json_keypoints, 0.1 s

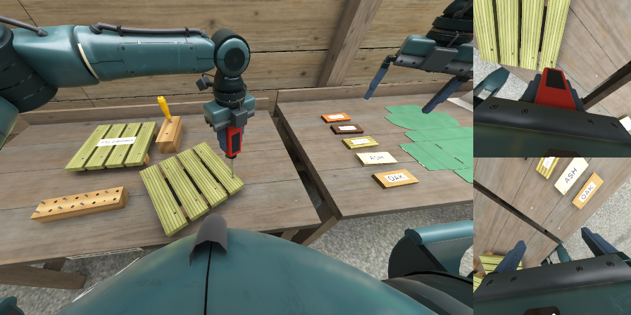R 420 -443 317, 1 1 -100, -64 -77 -1, 110. L 431 -34 217, 2 1 -100, 48 -88 1, 42. Base. Camera 107 -10 504, 67 -8 -73, -12 -99 0
{"right": {"points": [419.0, -444.2, 436.5, 461.5, -393.2, 317.3, 378.7, -493.4, 315.8]}, "left": {"points": [428.2, -35.1, 336.8, 445.8, -61.6, 217.0, 416.2, -7.3, 216.6]}, "base": [0.0, 0.0, 0.000]}

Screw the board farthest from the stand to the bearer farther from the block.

{"right": {"points": [420.0, -444.4, 436.5, 462.3, -393.3, 317.3, 379.5, -493.5, 315.8]}, "left": {"points": [428.5, -34.7, 327.5, 442.7, -56.5, 207.6, 418.1, -11.0, 207.5]}, "base": [-0.1, -0.2, 0.000]}
